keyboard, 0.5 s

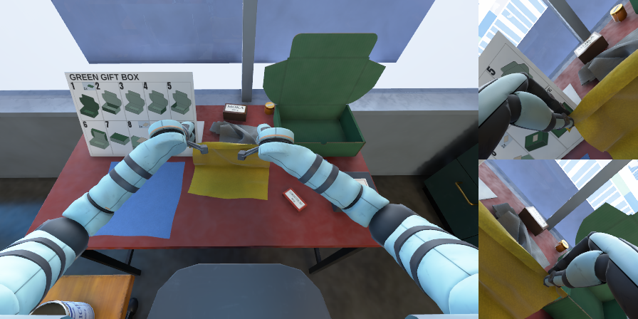R 69 520 433, 0 98 21, -1 -21 98, 0, tips 13 34 106, 14 46 106, 5 38 53. L -151 528 448, 1 99 16, 0 16 -99, 0, tips 13 -32 106, 16 -43 105, 5 -38 53. Base. Head 0 52. Camera 1464, 0 81 58, 100 0 0

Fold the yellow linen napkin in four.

R> d2 f2 w44 i3 L> d3 f5 w43 i6
